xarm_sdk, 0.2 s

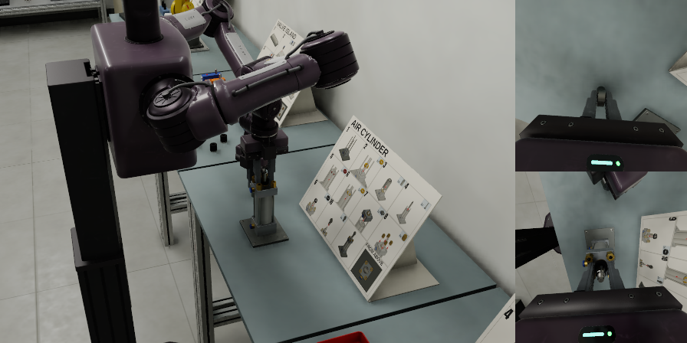R 321 -5 172, 0 0 -100, 100 0 0, 24. L 353 169 37, -1 0 -100, 46 -89 0, 14. Base. Camera -108 -1211 966, 28 81 -52, 95 -32 0
right.set_servo_cartesian([321.2, -5.3, 171.8, 179.7, -0.1, 89.8])
right.set_gripper_position(183)
left.set_servo_cartesian([353.4, 168.9, 37.4, -179.9, 0.3, 27.4])
left.set_gripper_position(112)
base.move(0.0, 0.0, 0.0)

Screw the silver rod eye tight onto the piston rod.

right.set_servo_cartesian([320.1, -5.7, 168.6, 179.9, 0.0, 89.8])
right.set_gripper_position(2)
left.set_servo_cartesian([353.2, 169.2, 36.7, -179.9, 0.3, 27.4])
left.set_gripper_position(2)
base.move(-0.1, 0.0, 0.0)
